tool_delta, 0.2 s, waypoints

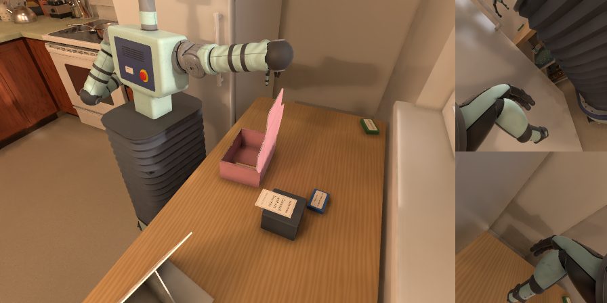R 201 515 1168, 7 99 9, 61 -12 78, 76, tips 13 -5 104, 18 84 105, 4 83 105. L -464 724 1378, 0 100 -1, -100 0 -3, 44, tips 13 -11 104, 18 -68 105, 4 -67 105. Base. Camera 1497, -1 63 77, 100 2 0

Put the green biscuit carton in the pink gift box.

R500500500500500500499t500500500i500500500m500500500 L500500500500500500499t500500500i500500500m500501500 B531494555
